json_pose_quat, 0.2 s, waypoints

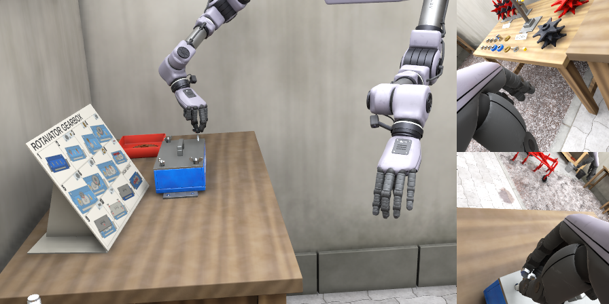R 274 -482 946, 0 0 -100, 28 96 0, 6, tips 15 35 124, 21 55 125, 5 58 125, -12 43 55, -28 40 51. L 596 243 929, 0 0 -100, -100 0 0, 96, tips 15 12 123, 26 -105 124, 5 -106 125, -16 -106 122, -40 -102 103. Base. Camera 1641 519 1369, -80 -52 -29, -53 85 -5
{"right": {"position": [0.274, -0.482, 0.946], "rotation": [0.002, 0.140, 0.990, 0.001], "gripper": 0.006, "thumb": [0.015, 0.035, 0.124], "index": [0.021, 0.055, 0.125], "middle": [0.005, 0.058, 0.125], "ring": [-0.012, 0.043, 0.055], "little": [-0.028, 0.040, 0.051]}, "left": {"position": [0.596, 0.243, 0.929], "rotation": [0.001, -0.707, 0.707, 0.000], "gripper": 0.096, "thumb": [0.015, 0.012, 0.123], "index": [0.026, -0.105, 0.124], "middle": [0.005, -0.106, 0.125], "ring": [-0.016, -0.106, 0.122], "little": [-0.040, -0.102, 0.103]}, "base": [0.000, 0.000, 0.000]}

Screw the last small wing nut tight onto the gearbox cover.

{"right": {"rotation": [0.000, 0.146, 0.989, -0.002], "gripper": 0.000, "thumb": [0.016, 0.048, 0.120], "index": [0.021, 0.049, 0.123], "middle": [0.005, 0.050, 0.122], "ring": [-0.012, 0.043, 0.056], "little": [-0.027, 0.039, 0.053]}}
